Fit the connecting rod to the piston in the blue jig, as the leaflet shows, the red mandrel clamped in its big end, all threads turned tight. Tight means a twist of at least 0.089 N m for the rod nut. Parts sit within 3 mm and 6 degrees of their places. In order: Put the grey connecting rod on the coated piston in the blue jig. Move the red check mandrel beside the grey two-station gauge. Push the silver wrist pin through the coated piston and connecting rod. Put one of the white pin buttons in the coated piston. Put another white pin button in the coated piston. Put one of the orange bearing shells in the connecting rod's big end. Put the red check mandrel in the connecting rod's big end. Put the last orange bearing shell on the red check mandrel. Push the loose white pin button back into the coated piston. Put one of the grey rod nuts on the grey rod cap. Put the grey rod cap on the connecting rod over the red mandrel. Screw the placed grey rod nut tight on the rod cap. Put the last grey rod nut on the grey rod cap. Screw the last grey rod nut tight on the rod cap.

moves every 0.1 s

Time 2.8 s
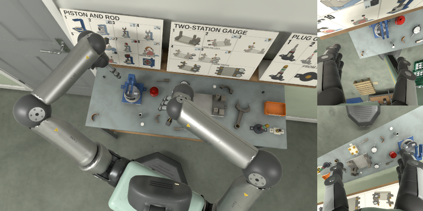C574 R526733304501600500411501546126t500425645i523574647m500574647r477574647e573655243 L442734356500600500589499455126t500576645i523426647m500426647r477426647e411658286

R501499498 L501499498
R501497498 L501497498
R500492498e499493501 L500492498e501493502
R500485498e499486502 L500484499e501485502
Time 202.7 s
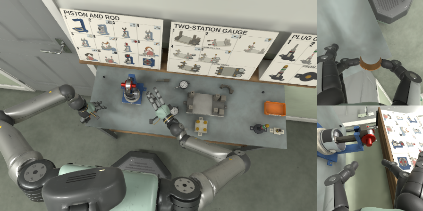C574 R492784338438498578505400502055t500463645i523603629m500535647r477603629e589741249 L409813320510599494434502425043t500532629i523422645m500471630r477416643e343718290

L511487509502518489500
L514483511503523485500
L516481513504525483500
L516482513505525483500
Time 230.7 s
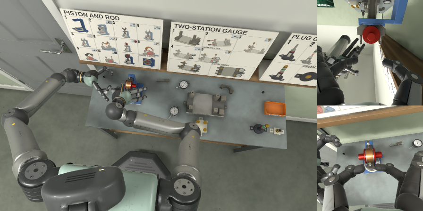C574 R463768343510572569599502484020t500480629i523599632m500518630r477602629e540752282 L443772357599498486514496599052t500536632i523398629m500466633r477398629e352728294

R501499499i500502498
hold
hold
Ri500503498e497506495
Re496510491
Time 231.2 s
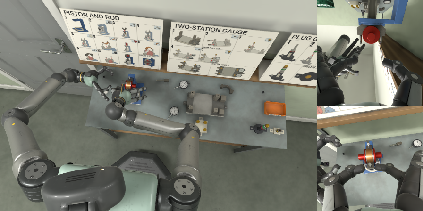C574 R463768343510572569599502484020t500480629i523599632m500518630r477602629e540752281 L443772357599498486514496599052t500536632i523398629m500466633r477398629e352728294

Ri500504496e494512489
Re493512489
Re492512489
Re491511489
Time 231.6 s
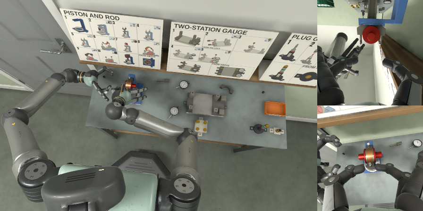C574 R463768343510572569599502484020t500480629i523602630m500518630r477602629e538757277 L443772357599498486514496599052t500536632i523398629m500466633r477398629e352728294

Re490510490
R501500496500498500500 L500501498499500501500t500497497m500502498
R501503489499494500500 L495505497496499507500t500494497m500506498
R502506480499488500500 L489511496493497514500t500491498m500509498
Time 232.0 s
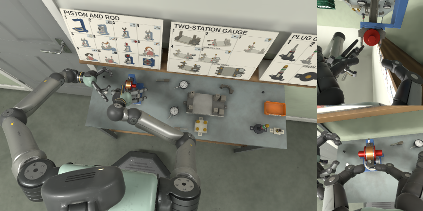C574 R463769341505573569600502490020t500480629i523602629m500518630r477602629e536761272 L441774357599505487513501599046t500533630i523398629m500470631r477398629e351727294

R504511468499480500500 L483517494490494521500t500500501m500501500
R505517462499474499500 L481522492488493525500t500498499i500502502m500504498r500502502
R508522468500474500500 L481521493489492525500t500495499i500499500m500502499r500499500
R510526476501474500500 L481521494489491524500t500496499m500502499
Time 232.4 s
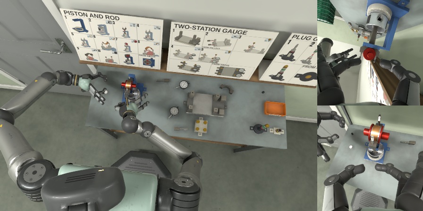C574 R464778327481573565596501527020t500480629i523602629m500518631r477602629e545772251 L433784355593537495498520598037t500529629i523397629m500474630r477397629e344718291

R513532486504473500500e487523420 L481522494489489524500t500494499i500502501m500504499r500502502
R516541493505472501500e483515432 L480523494489487525500t500494498i500505504m500508497r500505505
R519546497506471502500e505502462 L480524494490486525500t500494498i500507506m500509497r500507506
R520546501508471503500 L481524495491484526500t500494498i500506505m500508497r500508506
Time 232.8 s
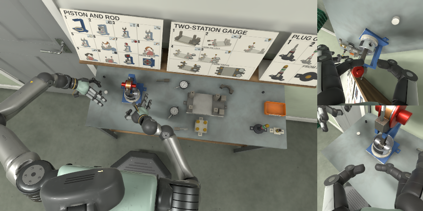C574 R470795324453568556576499565020t500480629i523602629m500518631r477602629e542778223 L423796353573568503469529590024t500523627i523405636m500481628r477403634e340713288

R521542509510470503500 L485526496492482526500t500502502i500493494m500497503r500496496
R519535518511471504500 L490526500493481526500t500502502r500494495
R516527529512472505500 L496528505494480525500r500492493e519501522
R514521538514472506500 L502528511496480524500i500496496
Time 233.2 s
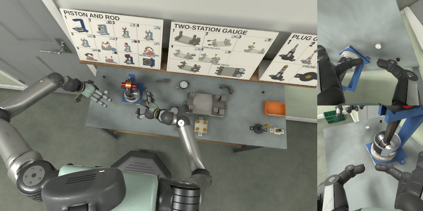C574 R476809331430558542546491588020t500480629i523602629m500518631r477602629e555773231 L419807353545589511439521576028t500524629i523400632m500478630r477398630e343712292

R512514541514475506500 L506522512498483520500t500501500i500497497
R510509540513479506500e506473568 L506515509499488515500i500497497
R508507536512482506500e504467567 L505510505500492510500r500497498
R509505528510487505500
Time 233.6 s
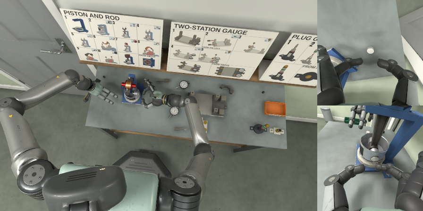C574 R480814347414544525516476596020t500480629i523602629m500518631r477602629e557763259 L420815358520597516422507562030t500524629i523401632m500477631r477400632e354715302

R506502518507492503500 L501501498500499501500r500496497
R502500507503496501500 Lr500498498
hold
Li500496496
